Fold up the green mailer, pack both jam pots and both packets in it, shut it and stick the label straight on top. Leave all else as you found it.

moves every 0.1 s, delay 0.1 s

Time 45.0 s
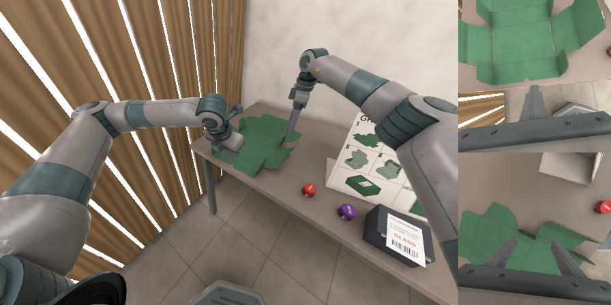C543 R566602404499600501453500412099e588545321 L505611357523591533580501440000e406560349 E513542

R499551514499517499505 L551528465508500493500
R500542506 L540528477506500495500
R500531502 L527526490503500497500e524522502
R500519500 L514519498
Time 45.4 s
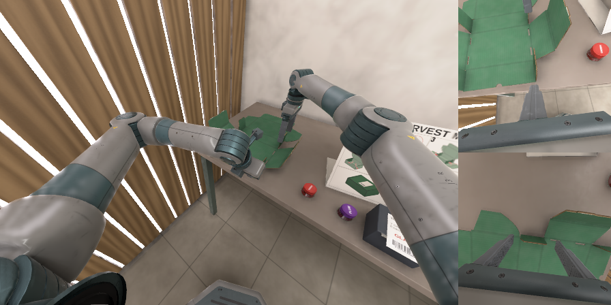C543 R565617408500600499440499420104e579552324 L519620348529587540580501441000e422570351 E513542

R500509498 L505510501
R500503498
hold
hold
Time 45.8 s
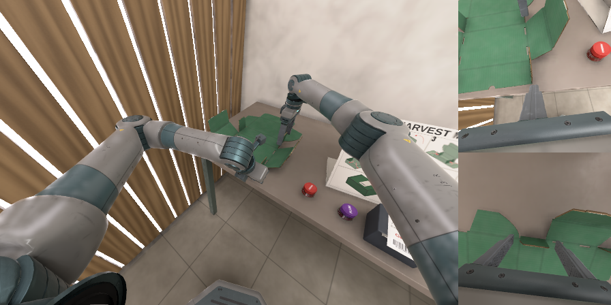C543 R565620408500600500440500420104e580554324 L521623348530587540580500440000e422570351 E513542

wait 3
R500498497 L500500500
hold
hold
R499499497
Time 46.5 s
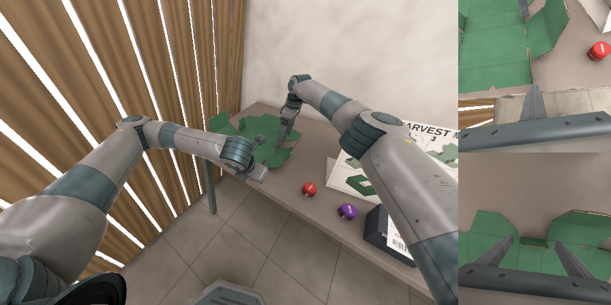C543 R565620408500600500440500420104e580554323 L521623348530587540580500440000e422571351 E513542

hold
hold
R497499494 L504499504
R494499490 L507499509
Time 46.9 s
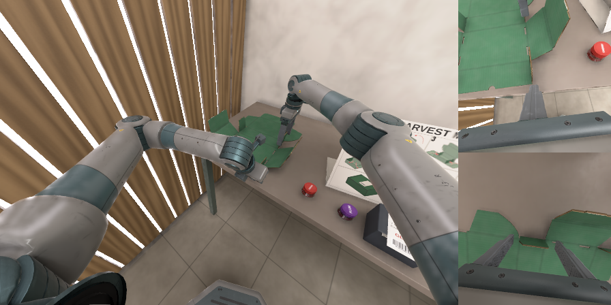C543 R565620408500600500440500420104e581554323 L521623348530587540580500440000e422571351 E513542

R492499487 L509499511
R493499488 L508498509
R494496490 L506495506502500499500
R495492492 L505492505503500497500
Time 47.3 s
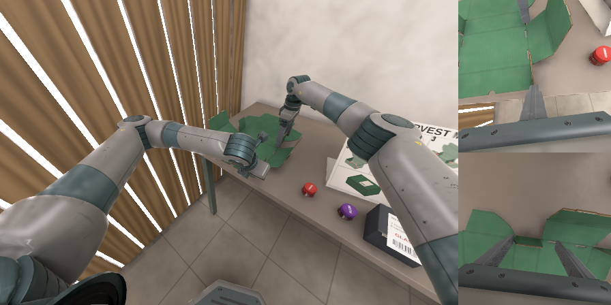C543 R563620404500600500440500420105e587554322 L523623352530587540580500440000e424570351 E513542

R494488492 L505489507505500496500
R493487491500500501496 L506487509506500495500
R492486490 L508486513508500495500
R491487488499499501489 L511486515509500494500
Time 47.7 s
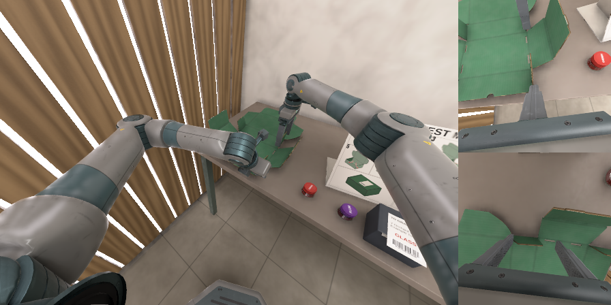C543 R562616403501600502440502420103e590552321 L525619354533583544580500440000e423570352 E513542

R489488487 L513486519509500493500
R487490485498499501487 L514488520509500493500
R486492485 L514489521509500493500
R486495483498500501487 L513491520508500494500e501502499
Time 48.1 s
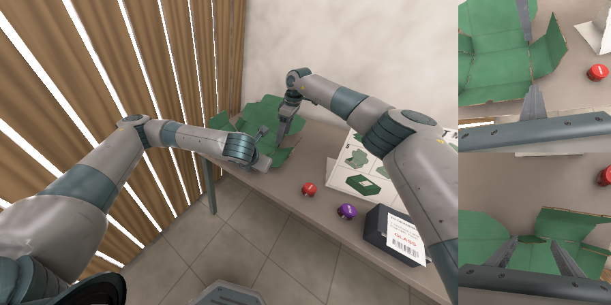C542 R558611399501600502440502420082e592550320 L529614360539576552580500440000e423571352 E513542

R485499481 L513492520
R484502479498500501494 L513492520
R484505479 L514496521
R484507480 L514499521
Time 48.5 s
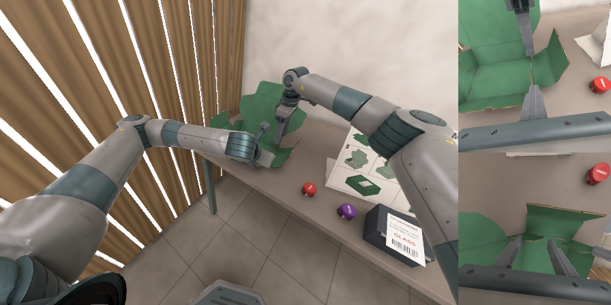C542 R554610394501600502440502420064e596551319 L533611366542571556580500440000e424569352 E513542

R486509482 L513502519
R487510484 L511504516
R490510487 L508506513
R491509489 L506506510
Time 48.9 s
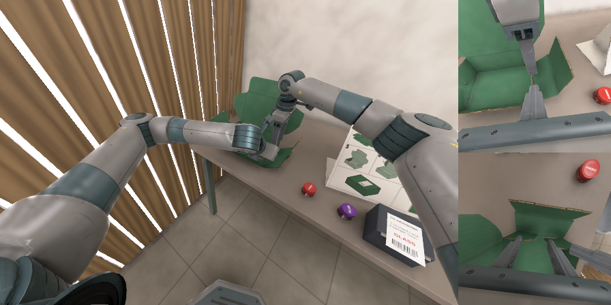C542 R550612389501600502440503420061e598552318 L537610372542571556580500440000e426569353 E513542

R491508489 L506506510
hold
hold
hold
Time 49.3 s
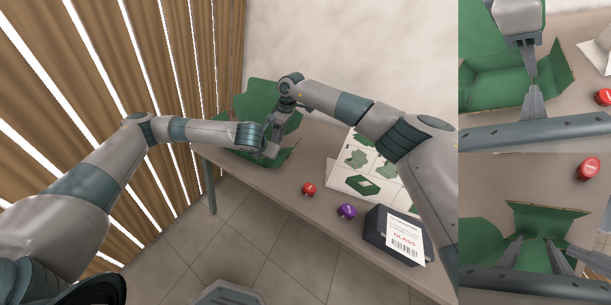C542 R549612388502600504439504421059e599552318 L538610373542571556580500440000e427568353 E513542

hold
L501509502500500500500
hold
R497508496 L500509501
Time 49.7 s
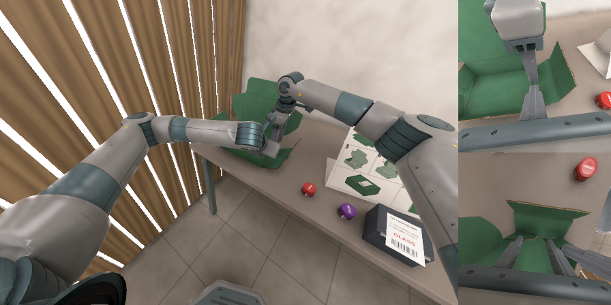C542 R549612388501600503439503420060e599552318 L538609374543570557580500440000e427569353 E513542

R499508498497499501490 L500508501
R501508500 L501508502
R503507502498499501485 L502508503
R504505504 L503509505
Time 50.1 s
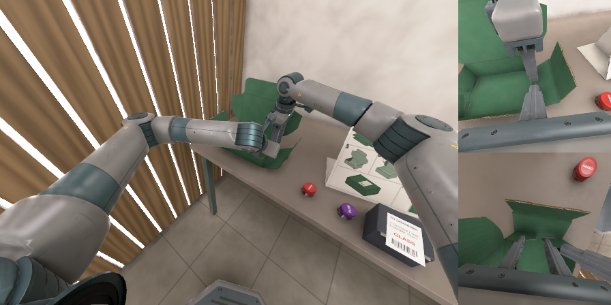C542 R549613388501600501440502420037e598553318 L539609374543569558580500440000e428569353 E513542

R504504504499500501489 L504510507
L505511507
L505511507
L504511507
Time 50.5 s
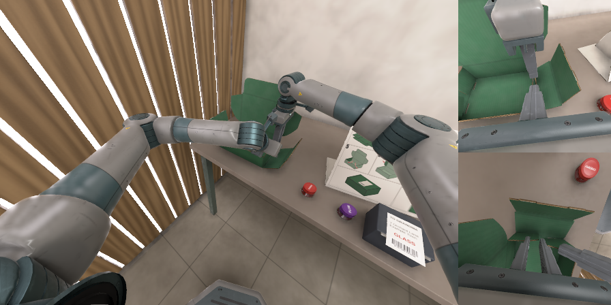C542 R550613389500600501440501420024e598553318 L541610377543569558580500440000e429570353 E513542

R501506500 L504511506e505502500
Le504501500
L500508501
hold
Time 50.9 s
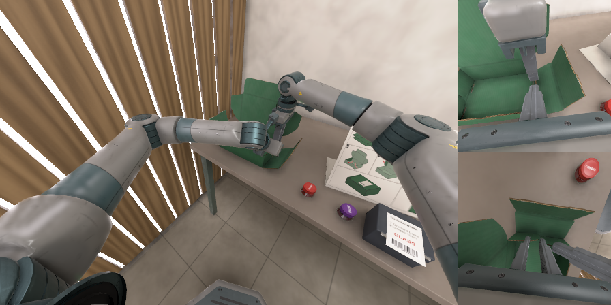C542 R550612389500600501440501420024e598553318 L542611379543569558580500440000e430570353 E513542

hold
R499505499499503500504
R497505497500506500509
R497505497501507499500
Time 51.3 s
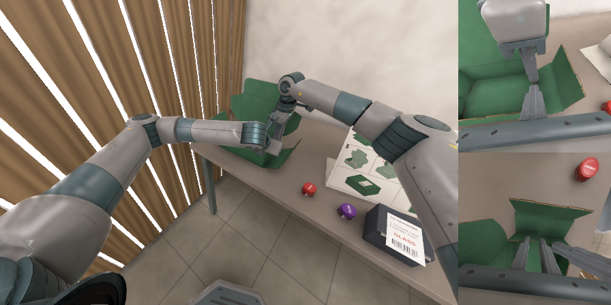C542 R549613388500600501438501422024e597553318 L542611379543569558580500440000e430570353 E513542

R498505498503506498500
R499506498504504496500
R501508499504502496500 L498505498
R501507500503501497500 L499500498
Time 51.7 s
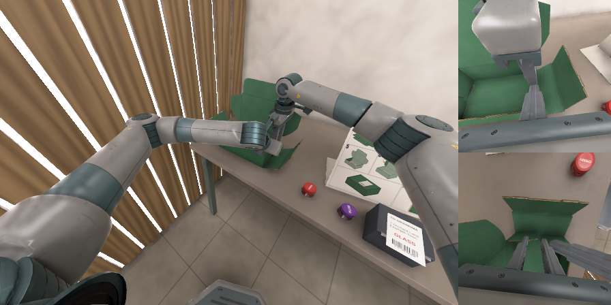C542 R548613388504600506434507425032e599552318 L542611379543569558580500440000e430570353 E513542

L497494498
R502506500500501499500 L489487495
L478481494
L459477502e460485496
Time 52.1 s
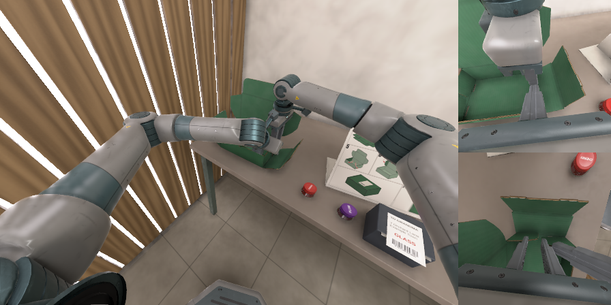C542 R548613388506600507434509426032e599552318 L539608378543570557580500440000e427567353 E513542

L444475513e443480492
L433477527
L430481536
L432482544
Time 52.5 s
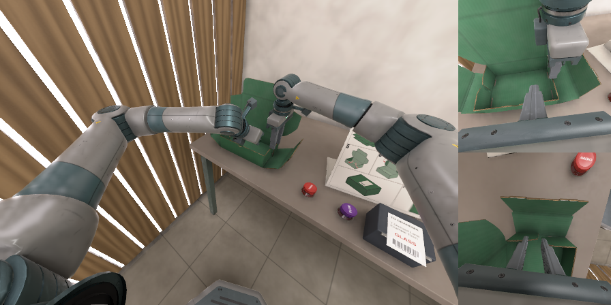C542 R548613388506600507434509426032e599552318 L518599385543570557580500440000e405561349 E513542

L436482550500500500510e442487477
L448483559501500498507
L460483569502499495505
L472484576503499494500
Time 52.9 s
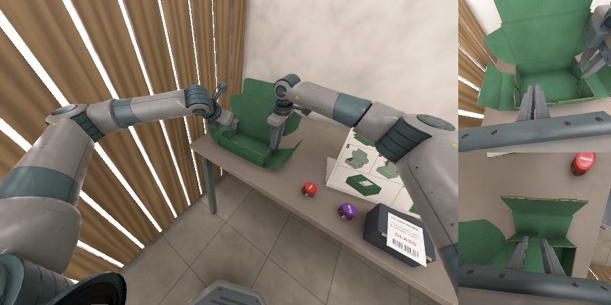C542 R549613388506600507434509426032e599552318 L498594405544569557580498440004e388558342 E513542

L479484580503499493521
L482484581503499493500e512501506
L481486581503499493532e518500509
L474493577503499493500
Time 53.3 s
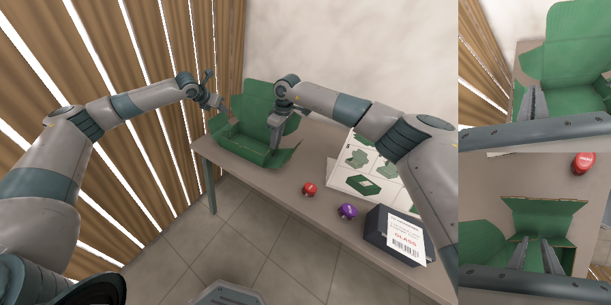C542 R549613387506600507434509426032e599552318 L491589434550564559580493440021e391558343 E513542

L466504571502499493526
L459523559500499494500
L459541544499499495506
L475556523498500496500
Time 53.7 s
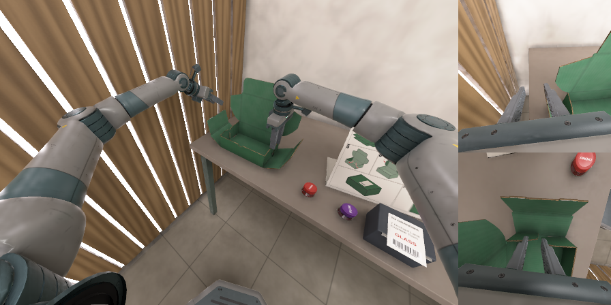C543 R548613387506600507434509426032e599552318 L477594456554560559579487441053e395563344 E513542

L496562504e507533498
L512552492499500498500e505526498
L517535487499499499500
L513517490499499499500
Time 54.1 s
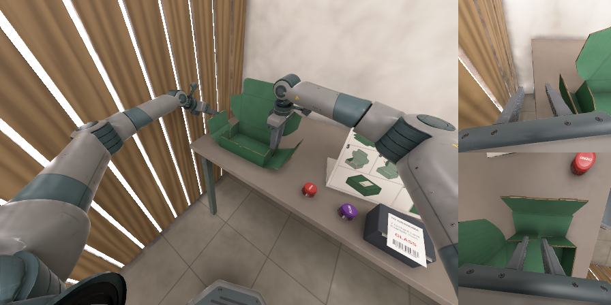C543 R548613387506600507434509426032e599552317 L477612456556559558579483441053e396572343 E513542

hold
hold
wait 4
L502499499
hold
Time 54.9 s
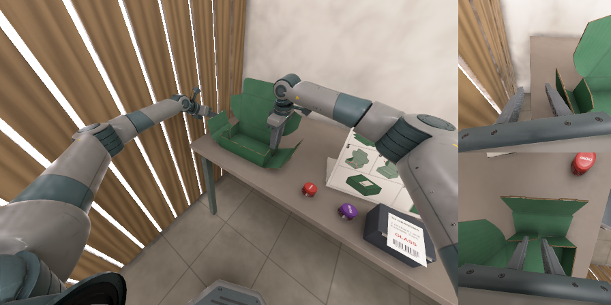C543 R548613387506600507434509426032e599552317 L479614455556559558579483441053e396573343 E513542

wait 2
R502506499501500499500 L512498488499500498500
R502506499503500498500 L523497478497500496500
R502506499503500497500 L530493473495500493500
R502506499503500497500 L531489474492500490500
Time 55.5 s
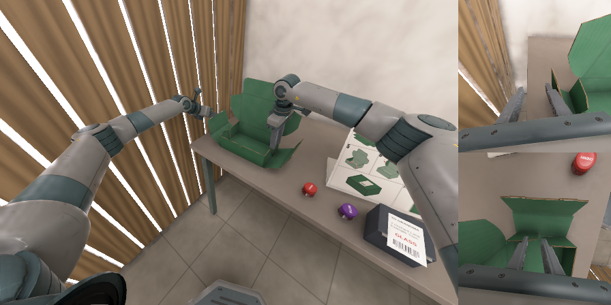C543 R549613387508599509434512426032e600552317 L484614450558559557578479442053e395573343 E513542

L529488477490500487500
R501506499 L527492479488500485500
L524496482489501485500
L522497484490501486500
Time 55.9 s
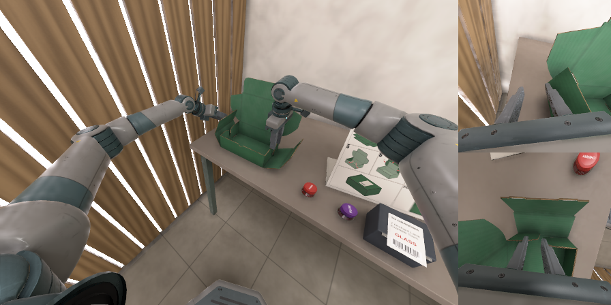C543 R549613388510599512434515426032e600552317 L493610443566555550574460446053e395576342 E513542

L524497482493501491500e506506501
L528498479e505499502
L528499479
L524499482
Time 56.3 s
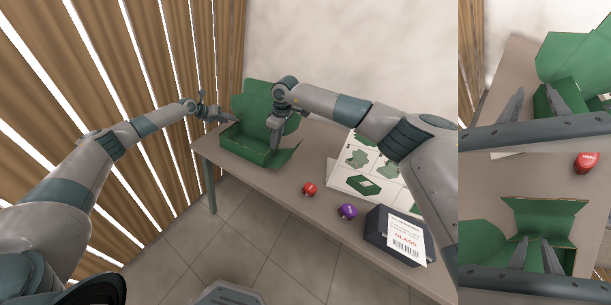C543 R549613388510599512434515426032e600552317 L501610437572552546569449449053e396577342 E513542

L520501485501500502500
L516502487503500505500
L512506491508500510500
L508511494511500515497
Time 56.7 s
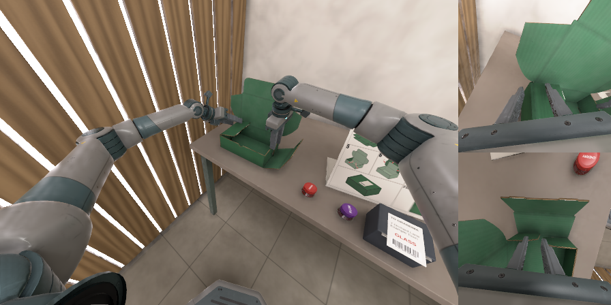C542 R549613388510599512434515426032e600552317 L508610432571553547571452448053e397575343 E513542

L504516497514500518500
L502519498514500520497
L500522500514500520500
L499522501512500518492
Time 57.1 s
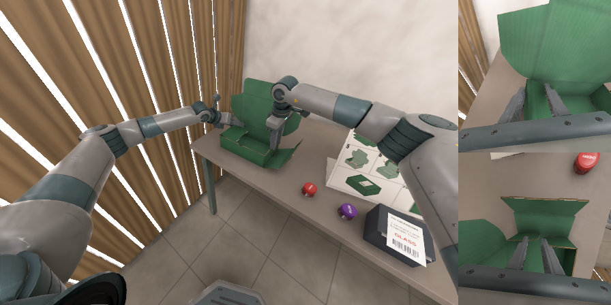C542 R549613388510599512434515426032e600552317 L509615431559558556578477442048e400575345 E513542

L497522502510500515500
L497521501508500512493
L495516503
L495511503502500504490
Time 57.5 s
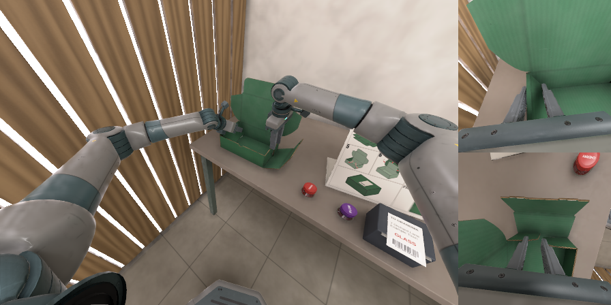C542 R549613388510599512434515426032e600552317 L508621432549559564580498441034e403578345 E513542

L494504505500500502488
L494503504
hold
L495503504500499501490
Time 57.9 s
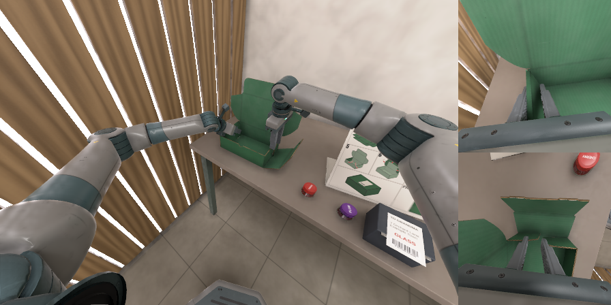C542 R549613388510599512434515426032e599552318 L507623433549559564580499440026e402578345 E513542

L495503503500499502490
L496503503500499502490
L496503503501499503490
L496503503501499503490
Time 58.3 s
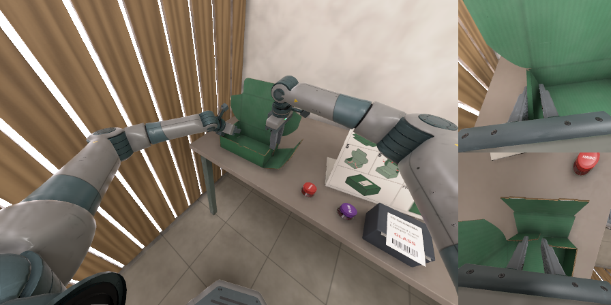C542 R549613388510599512434515426032e599552318 L507622433550559563580498440023e402578345 E513542

hold
hold
L499504500502499506500
L501504498504499510510e512494506
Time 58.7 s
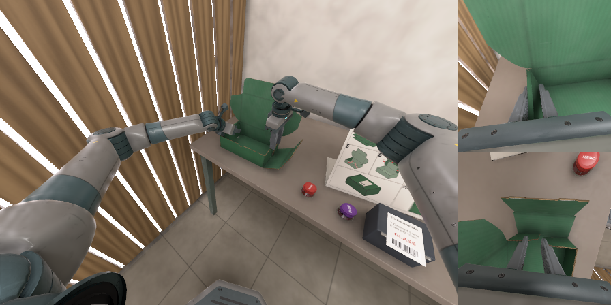C542 R549613388510599512434515426032e599552318 L507622433550559563580498440023e402578345 E513542

L501506496505498515500
L500508495505498517518
L500503497504499515500
L497501499504499512504
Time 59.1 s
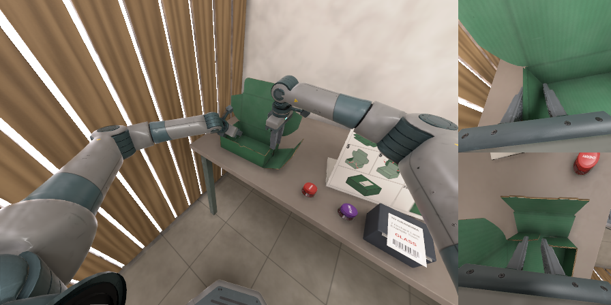C543 R549613388510599512434515426032e600552317 L507624431540563567580513441042e406575347 E513542

L498500500
L497500501501499504490
L496499502500500502490
L496500502500500501490
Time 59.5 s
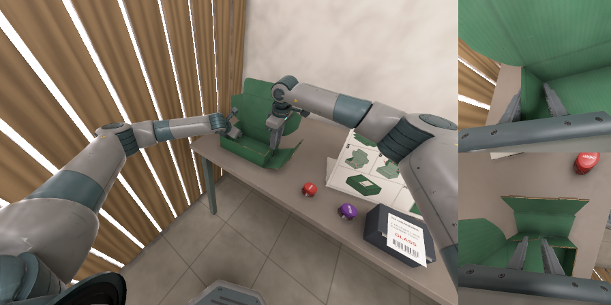C542 R549613388510599512434515426032e600552317 L506625432535564569578520441039e407574347 E513542

L495500504500499501490
L495500504500499501490
L497501503498498499490
L498502502496498496490
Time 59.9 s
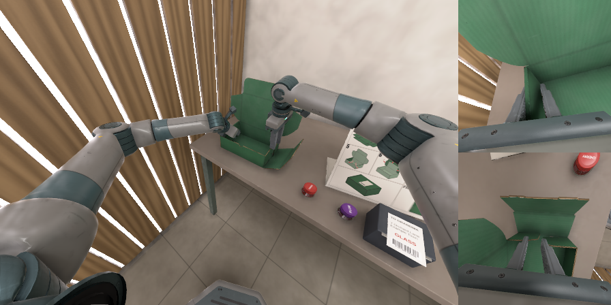C542 R549613388510599512434515426032e600552317 L505624433536564568578519440025e406574347 E513542

L500502501494499493490
L501502500494499491490
L502501499494499491492
L501501500496498493493
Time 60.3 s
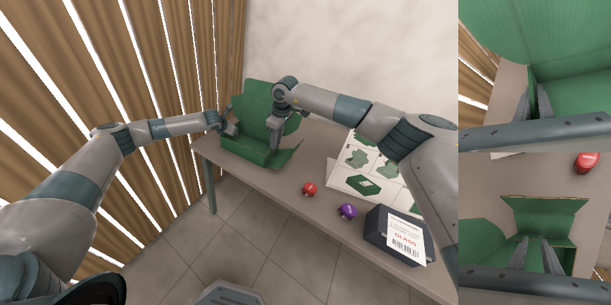C542 R549613388510599512434515426032e600552317 L505625433542566562579506439012e404574346 E513542

L501500500498498496495
L501500500500499499495
L501500500500499499495
hold
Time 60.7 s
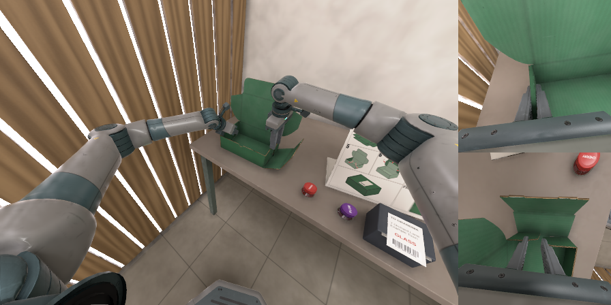C542 R549613388510599512434515426032e600552317 L505625432545566560580500440009e403575346 E513542

hold
L501502500504500497506
L501504501507500495500
L502507501508500494500
L501511501507500495506
L501514500505500496500
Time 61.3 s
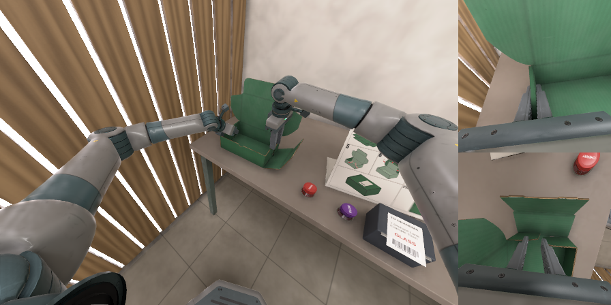C542 R549613388510599512434515427032e600552318 L506625433547560564580500440010e402579345 E513542

L501515500504500497500
hold
L500514500504500498500
L499514501505500500500
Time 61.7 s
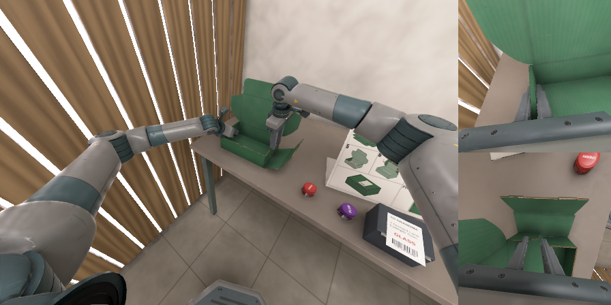C542 R549613388510599512434515427032e599552318 L506625434548559565580501440010e402580345 E513542

L498514502508500503510
L496514504510500506500e502513497
L496515504511499506512
L498513504511500503500
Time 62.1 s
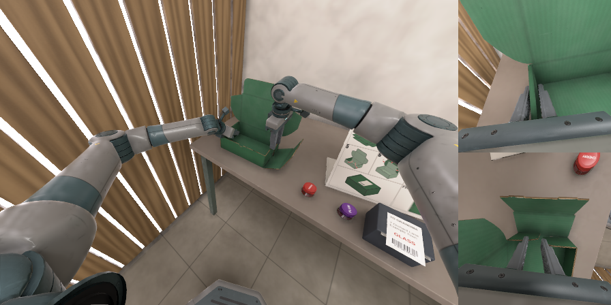C542 R549613388510599512434515427032e599552318 L505626434544560567579508440022e403579346 E513542

L500514503510500499500
hold
hold
hold
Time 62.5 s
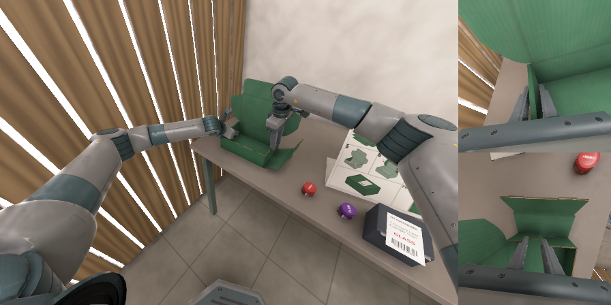C542 R549613388510599512434516427032e599552318 L505626435543559569578514439023e403578346 E513542

hold
R500498499 L502512503503498493500
R500488499499499500500 L503509502499498492497
R503471498499497498500 L505506502497498490500
